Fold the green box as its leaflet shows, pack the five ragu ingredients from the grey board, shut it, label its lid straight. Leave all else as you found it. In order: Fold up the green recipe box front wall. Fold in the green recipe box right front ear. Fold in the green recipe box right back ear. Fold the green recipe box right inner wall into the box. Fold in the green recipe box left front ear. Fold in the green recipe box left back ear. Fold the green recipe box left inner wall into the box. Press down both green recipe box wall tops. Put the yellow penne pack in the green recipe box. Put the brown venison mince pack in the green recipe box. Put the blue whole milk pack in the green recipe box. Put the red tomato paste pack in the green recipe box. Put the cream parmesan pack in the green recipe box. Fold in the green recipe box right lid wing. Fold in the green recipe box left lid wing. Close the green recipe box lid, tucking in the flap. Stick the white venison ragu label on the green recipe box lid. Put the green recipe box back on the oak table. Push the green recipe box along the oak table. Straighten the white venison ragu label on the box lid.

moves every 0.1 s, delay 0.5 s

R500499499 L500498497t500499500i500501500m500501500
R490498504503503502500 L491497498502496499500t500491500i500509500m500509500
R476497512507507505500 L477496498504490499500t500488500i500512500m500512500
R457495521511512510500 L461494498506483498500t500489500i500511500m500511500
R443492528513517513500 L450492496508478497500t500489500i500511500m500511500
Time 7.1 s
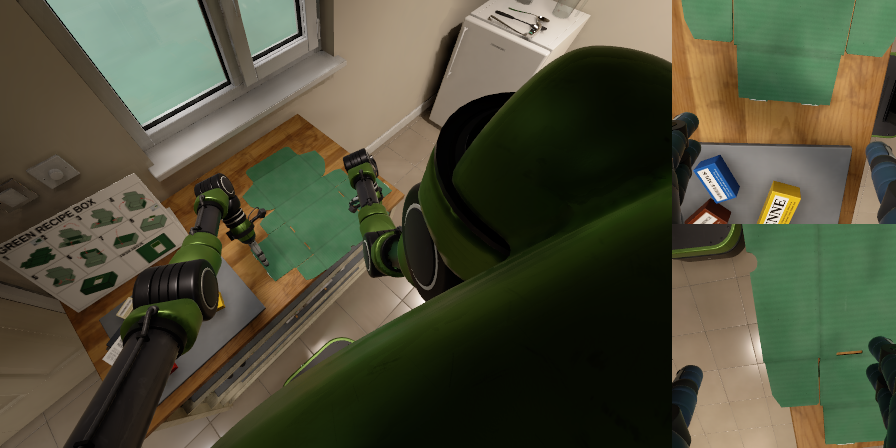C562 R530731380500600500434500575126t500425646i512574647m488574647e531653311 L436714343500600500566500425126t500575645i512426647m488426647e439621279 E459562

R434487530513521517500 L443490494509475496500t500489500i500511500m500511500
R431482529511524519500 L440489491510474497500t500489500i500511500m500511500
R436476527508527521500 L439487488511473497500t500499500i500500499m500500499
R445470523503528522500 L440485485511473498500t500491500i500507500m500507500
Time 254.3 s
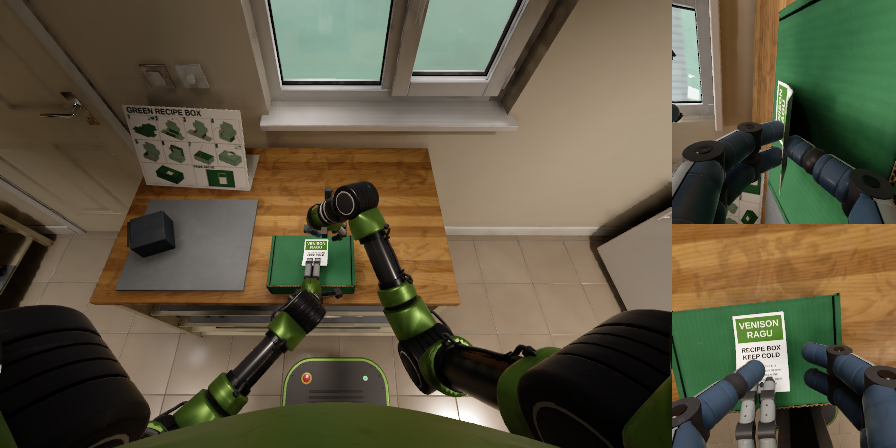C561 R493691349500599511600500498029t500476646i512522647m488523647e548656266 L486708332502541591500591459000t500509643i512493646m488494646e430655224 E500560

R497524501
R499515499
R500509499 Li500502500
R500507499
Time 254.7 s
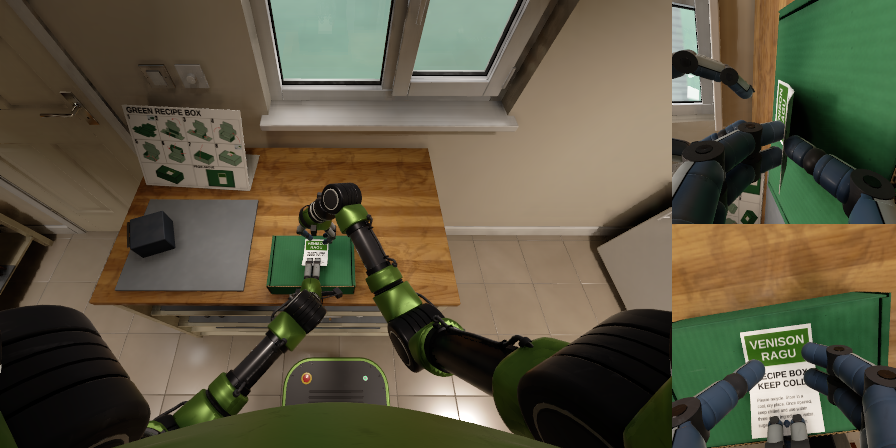C561 R487707353500600500600500493029t500476646i512522647m488523647e544653274 L486708332502541591500591459000t500509643i512493645m488493646e430655223 E500560

R501505499
R501505499 Lt500498500i500501500m500502500
Rm500499500
hold
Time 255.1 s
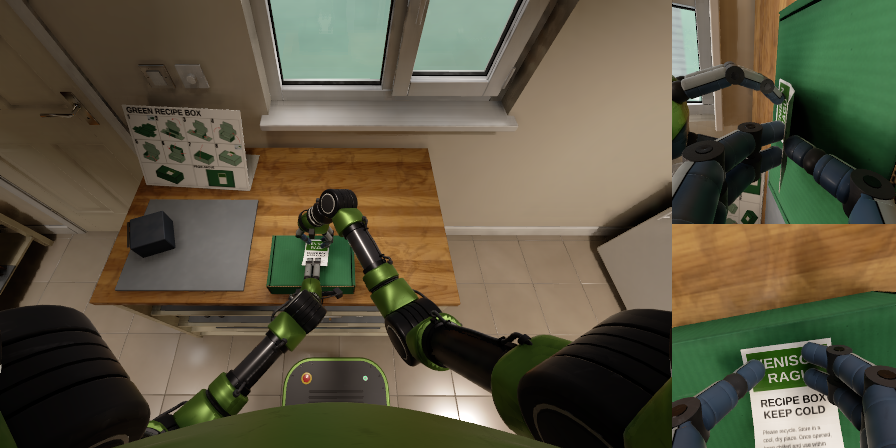C561 R486712353500600500600500492029t500476646i512522647m488523647e543653275 L486708332502541591500591459000t500509643i512493646m488494646e430655224 E500560

hold
Lm500502499
R501504498i500501500 Lt500502499i500497499m500497499
R501504493 Lt500506500i500493500m500492499
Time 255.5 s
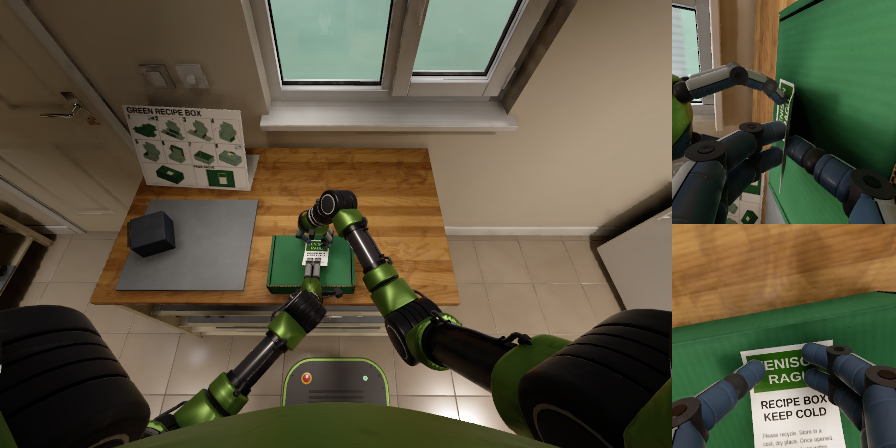C561 R486712354500600500600500492029t500476646i512522647m488523647e543653276 L486708332502541591500591459000t500509644i512494646m488494647e430655224 E500560

R501504488 Lt500508501i500492500m500491499
R501504483 Lt500509502i500494501m500494501
R501504480 L500498499t500507502
R501504479 Lt500506501
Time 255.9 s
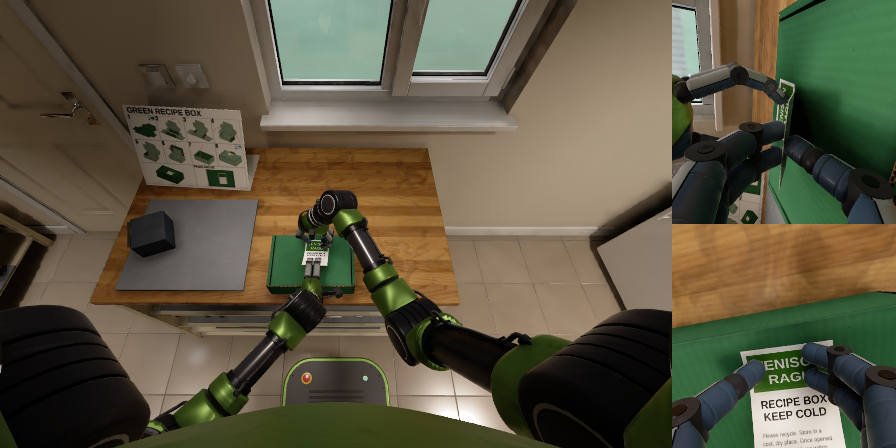C561 R486712354500600500600500492029t500476646i512522647m488523647e543653276 L486708332502541591500591459000t500509644i512493646m488493646e430655224 E500560

R501504479
R501505479t500499500
R501505481m500502501
R501504485 Lt500499500
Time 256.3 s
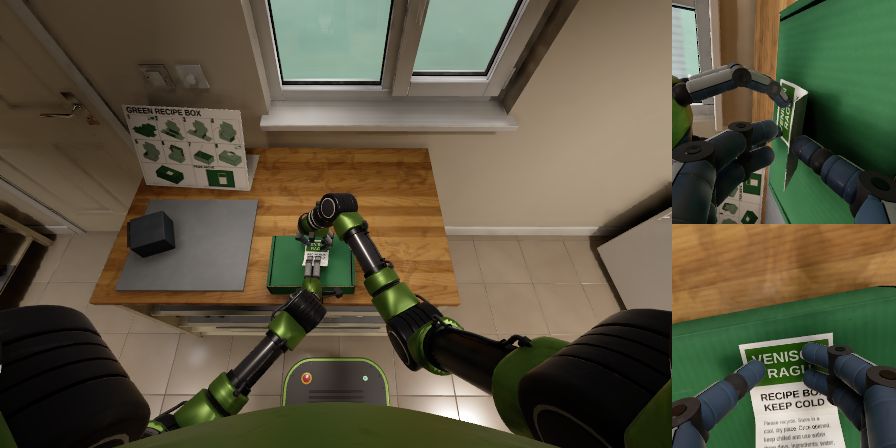C561 R486712350500600501600500492028t500477645i512522646m488521646e544654272 L486708332502541591500591459015t500517645i512486646m488485646e430655224 E500560

R501504490m500503501
Lt500497499
L500499498
Lt500496499
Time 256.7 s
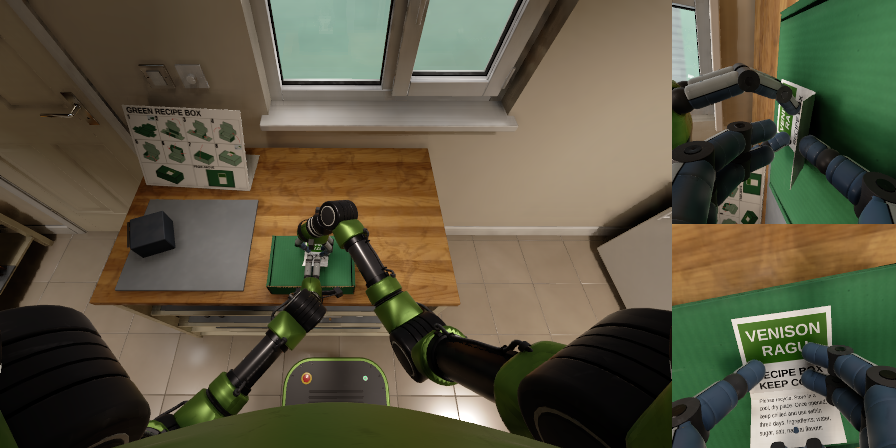C561 R486712345500600501600500492028t500476645i512522646m488521646e546656268 L486707332502541591500591459019t500521646i512486646m488485647e430655224 E500560

Ri500501501m500503501
R502504495 L500499496t500495498
R502504493 L500499492
R503504492 L500499487t500495498
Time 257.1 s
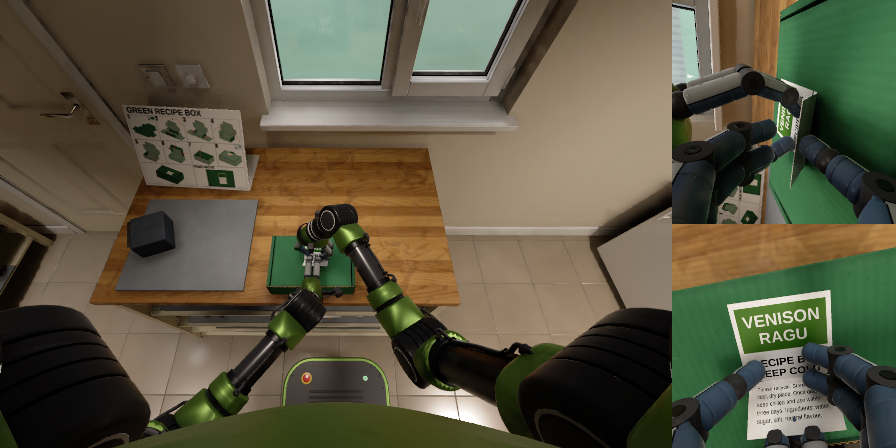C561 R486712343500600501600500492029t500476645i512522646m488522646e546656266 L486708332502541591500591459018t500521646i512486646m488485647e430655224 E500560

R503504492 L500498482t500495498
R503504495 L499496476t500494498
R503504498 L499494470
Ri500502501m500503501 L499489461t500492497
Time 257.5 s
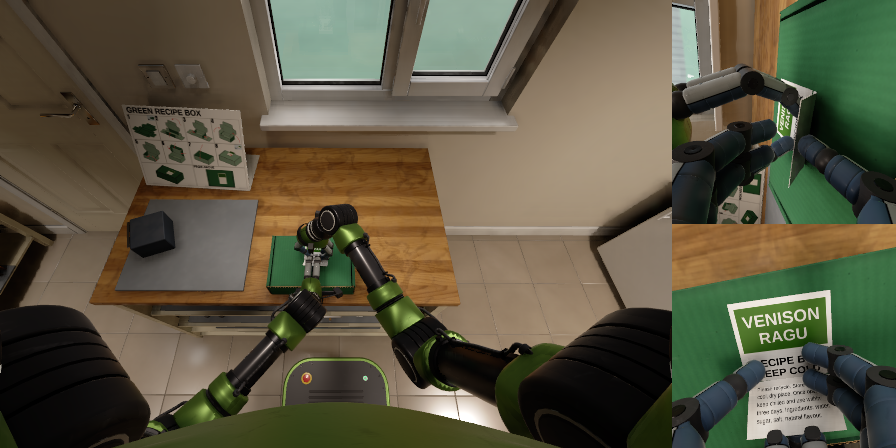C561 R486712343500600501600500492029t500476645i512522646m488522646e546656266 L486708331502541591500591459017t500520646i512486646m488485647e430655223 E500560

R502504499t500500501 L499482452t500491496
R502504495 L498476444t500490496
R502505490i500504502m500504502 L498471439t500488495
R502507485i500501501 L498475448t500487495
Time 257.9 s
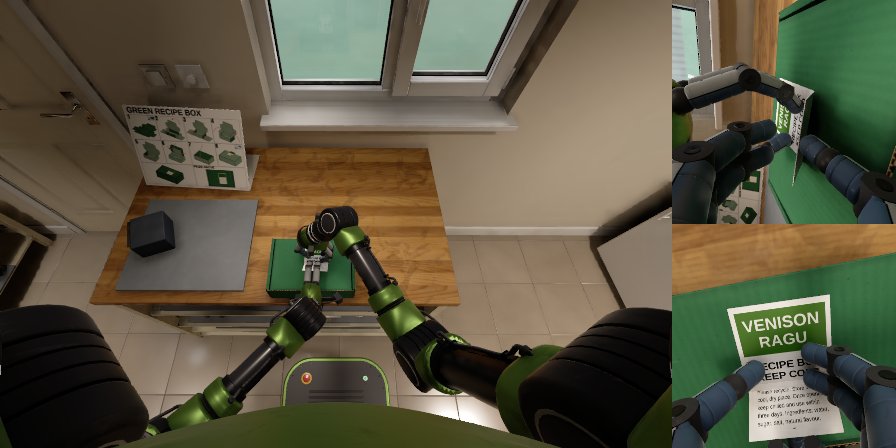C561 R486712341500600500600500492029t500476645i512521646m488523646e547657265 L486707326501541591500591459019t500521647i512486646m488485647e425654222 E500560

R501505482i500499500 L499482467t500487495
R501505478m500506503 L499492485t500500501
R501505476t500500499i500499499 L500497495t500505503
R501505481500504500500m500506503
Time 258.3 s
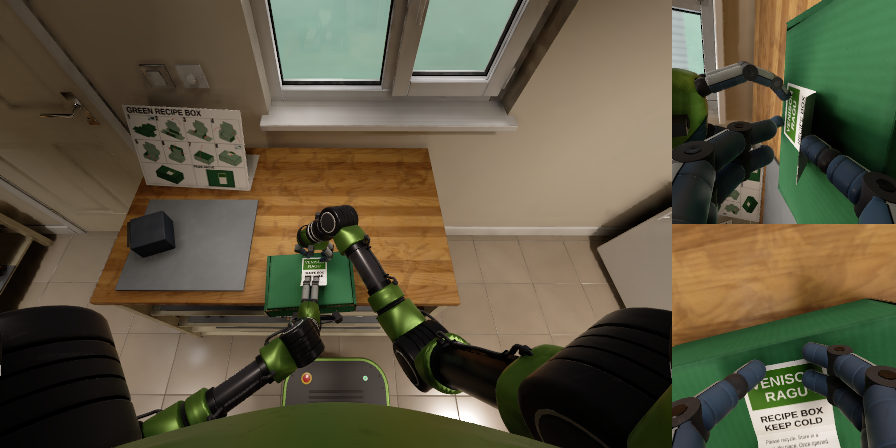C561 R486712340500600500600500492028t500476646i512523647m488520645e547657264 L486702310501541591500591459019t500521646i512486646m488485647e412650223 E500560

R501505487500512500500
R501505493499518500500m500507504
R501505497500522501500
R501505498500523501500
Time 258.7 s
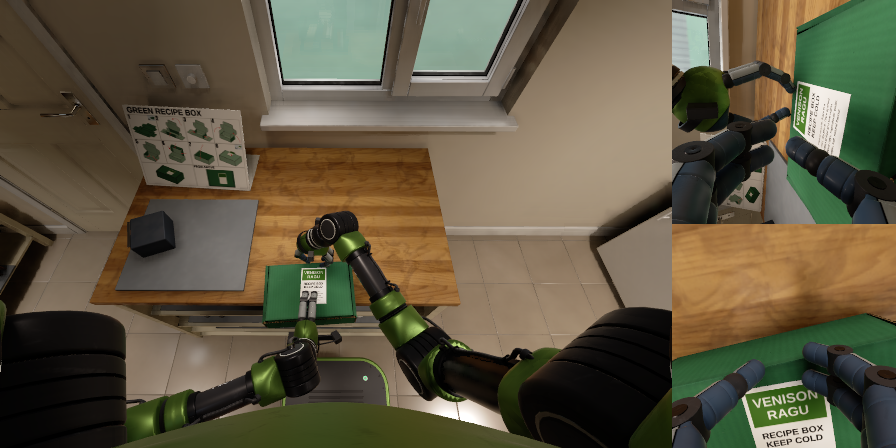C561 R486712336500600500600500492029t500476646i512523647m488521645e549658261 L485697302502541591500591459010t500512644i512486646m488485647e405647228 E500560

R502505498500524501500m500505503
R501505498500524501500
R501505499500524501500
R500505502500522500500m500503501
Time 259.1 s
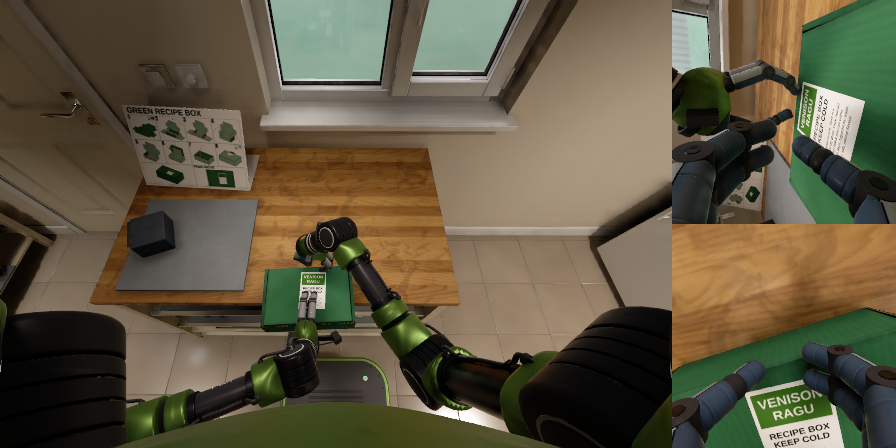C561 R486712334501600500597499477030t500476645i512523647m488523647e550658258 L485697302502541591500591459013t500515645i512486646m488485647e405647228 E500560

R500505506500519500500m500502501
R501505512500515501500m500501501
R501505519501510501500m500498501
R502505527501506501500m500495500
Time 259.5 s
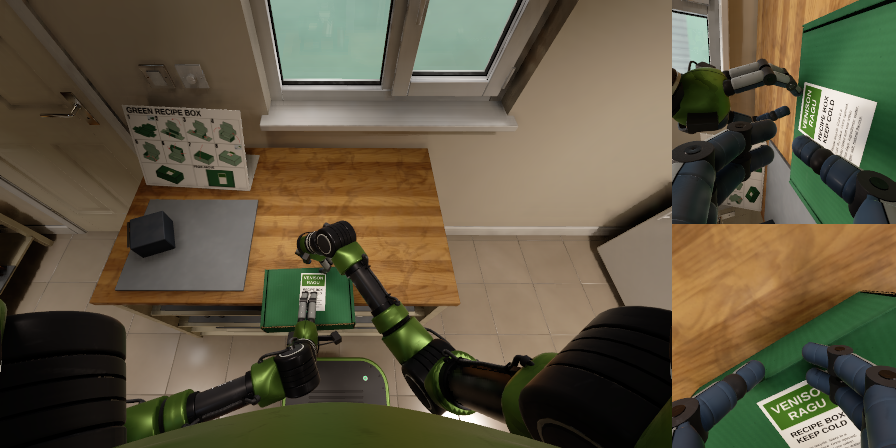C561 R486712335500600500588500453031t500476645i512523647m488525648e551658256 L485697302502541591500591459013t500515645i512486646m488485647e404647228 E500560

R503505532m500493500
R503505535m500491499
R503503535
R502498527m500498499
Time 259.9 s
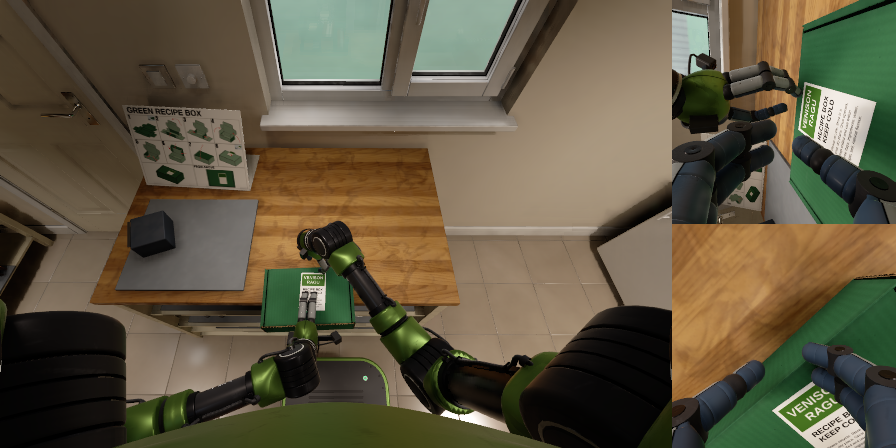C560 R486712340500600499578499438033t500476645i512523647m488530648e550658258 L485697303502541591500591459013t500515645i512486646m488485647e405647229 E500560

R502497515m500500499
hold
hold
hold
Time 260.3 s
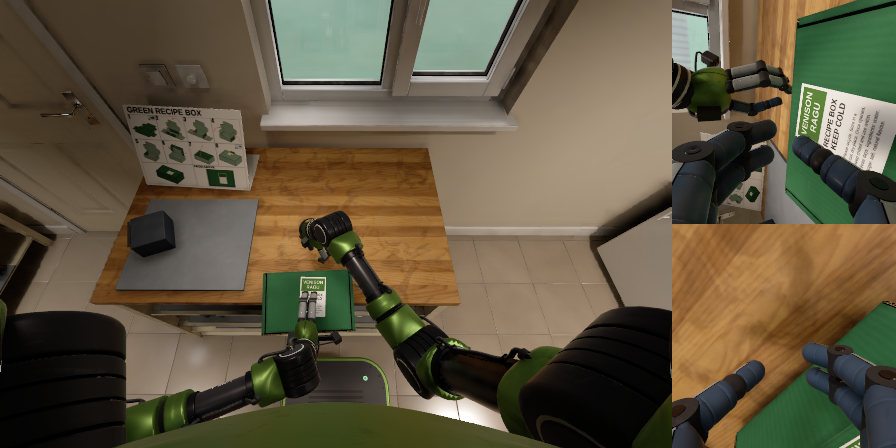C561 R487713348500600499577499437029t500476645i512523647m488523648e546657264 L485697302502541591500591459013t500515645i512486646m488485647e405647228 E500560

R501500500
hold
hold
L502500499
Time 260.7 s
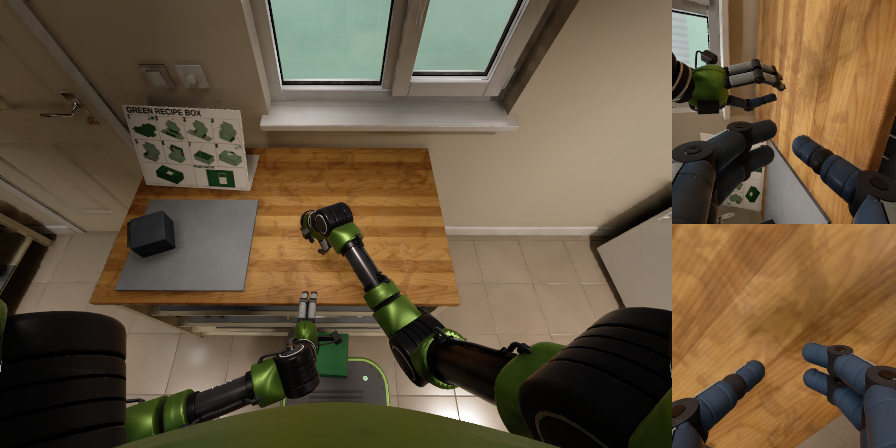C561 R487713352500600499577500437029t500476645i512523647m488522647e545656267 L485697302502541591500591459013t500515645i512486646m488485647e405647228 E500560

hold
hold
hold
R500498499500499500500t500499500i500501500m500501500 L500498498t500501500i500499500m500499500
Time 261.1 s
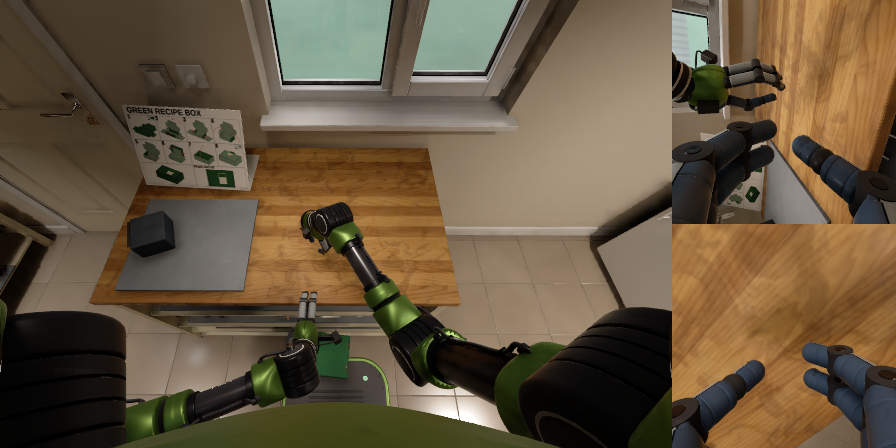C561 R487713352500600500577500437029t500476645i512523647m488523647e545656267 L485697302502541591500591459013t500515645i512486646m488485647e405647228 E500560

R500493500500493500500t500490500i500510500m500510500 L491491492t500510500i500490500m500491500
R500487500500486500500t500482500i500518500m500518500 L482484486t500514500i500487500m500487500
R501482500500481500500 L474477481
R501479499501478500500t500490500 L470475479t500506500
R504474497502477499500 L469474478i500497500
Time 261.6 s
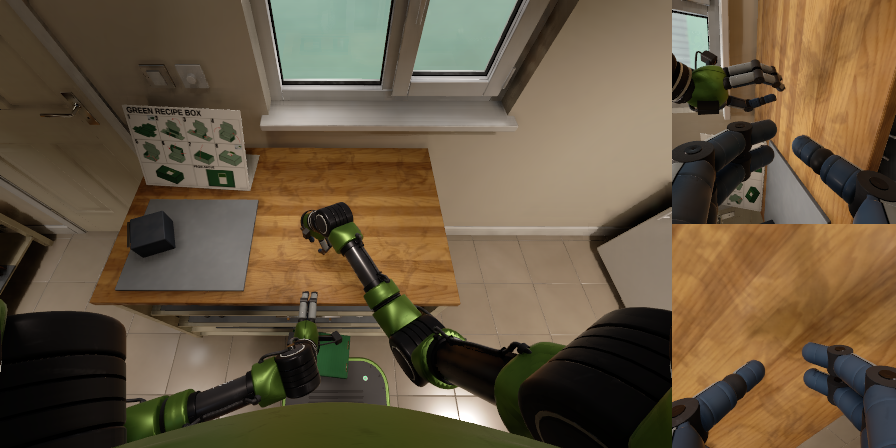C561 R487713352500600500577500437030t500476645i512523647m488523647e545656267 L486697302502541591500591459013t500515645i512486646m488485647e405647228 E500560

R507469494504476499500m500502500 L471475480
R511461489506475499500 L480481485
R515454484508474498500
R519448480511473498500
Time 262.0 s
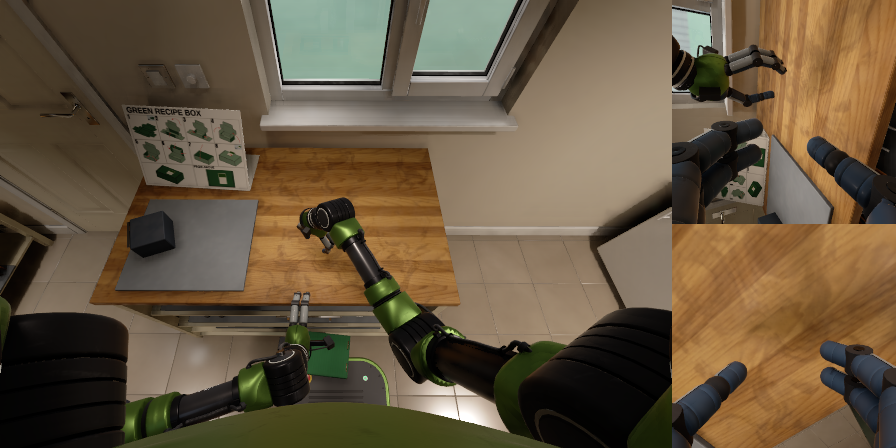C561 R487708353500600500587500451063t500459645i512539647m488539647e545655269 L479691297502541591500591459038t500528645i512474646m488473647e396642229 E500560

R521447478512474498500
R516460483509481498500
R510477490
hold
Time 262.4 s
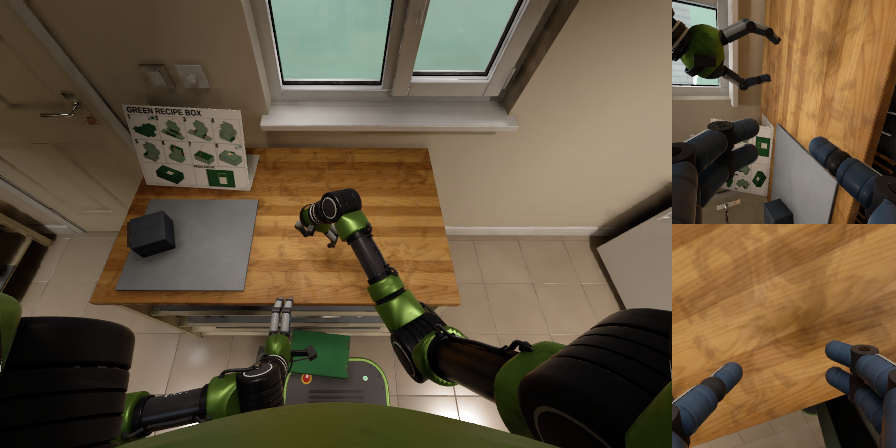C561 R491695349501600508598501480065t500458645i512540647m488541647e547656267 L471685292502541591500591459039t500529645i512472647m488472647e386635234 E500560

L500500500
hold
hold
R514505494494504499500t500492500i500509500m500508500 L508519492494509502500t500509500i500492500m500491500
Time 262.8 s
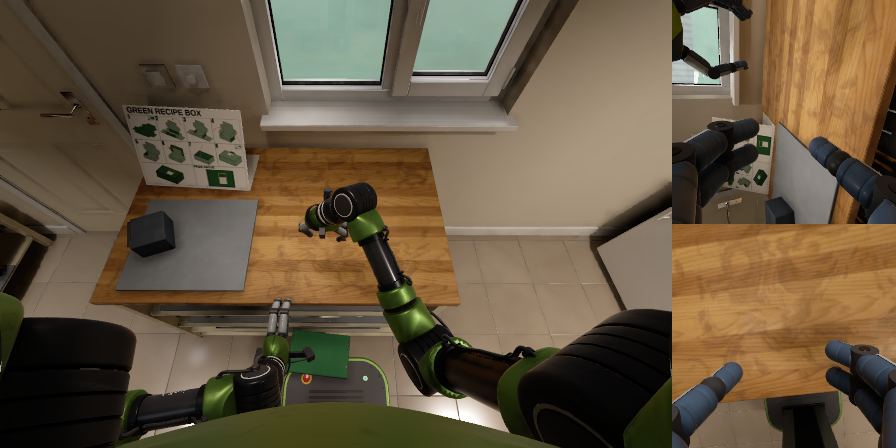C561 R495683346500598518600500500065t500458645i512540647m488541647e549657263 L471685292502541591500591459039t500529645i512472647m488472647e386635235 E500560

R528511490489508499500t500487500i500514500m500514500 L516539487488517505500t500517500i500483500m500483500
R541517487484512498500t500488500 L519557483483523507500t500524500i500476500m500476500
R547519485482514498500 L520563484482525508500t500526500i500473500m500473500
R550519484481515498500 L516565485482524508500t500525500i500472499m500474499
